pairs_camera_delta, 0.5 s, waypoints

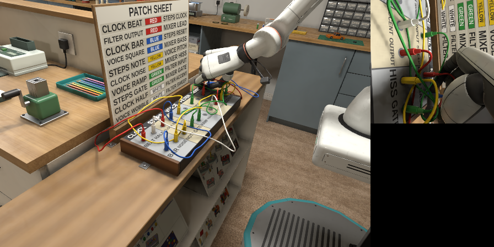R 88 -139 959, -17 36 92, -98 3 -19, 0, tips 22 54 155, 26 78 159, 10 64 89, -14 61 80, -31 59 72. Base. Camera 421, 6 -86 -51

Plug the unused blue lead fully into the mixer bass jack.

position x=+2 y=+9 z=+5 rotation rx=-0.2 ry=+0.3 rz=-0.3 grip=+1 thumb thumb_x=+4 thumb_y=+18 thumb_z=-10 index index_x=+5 index_y=-21 index_z=-13 middle middle_x=+0 middle_y=+0 middle_z=+0 ring ring_x=+0 ring_y=+0 ring_z=+0 little little_x=+0 little_y=+0 little_z=+0 | base forward=+0 left=+0 turn_left=+0.0
